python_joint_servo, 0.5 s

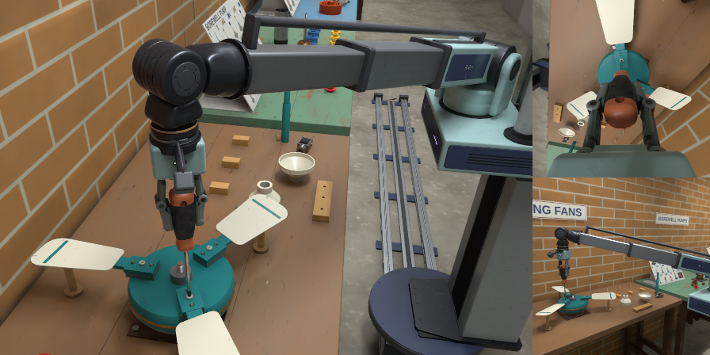R joints -52 102 263 263 0 -102 117, 646 757 1152, 0 0 -100, 91 42 0, 34. Torso joints 683. Base. Camera 448 1321 1601, 11 -83 -54, -99 -14 2
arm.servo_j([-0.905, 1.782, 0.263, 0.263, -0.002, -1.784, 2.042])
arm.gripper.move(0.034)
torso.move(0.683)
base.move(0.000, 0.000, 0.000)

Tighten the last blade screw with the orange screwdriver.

arm.servo_j([-0.903, 1.781, 0.264, 0.264, -0.002, -1.782, 2.929])
arm.gripper.move(0.025)
